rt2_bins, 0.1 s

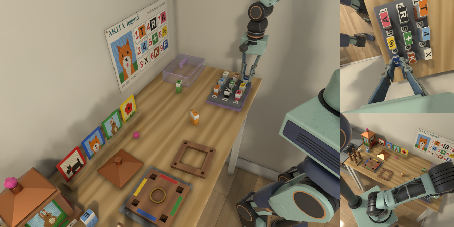R 440 -89 67, 0 1 -100, 87 50 1, 19. Base. Camera -118 617 642, 65 -35 -68, -53 -85 -6

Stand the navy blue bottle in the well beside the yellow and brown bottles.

0 128 128 128 128 128 128 195 128 128 128
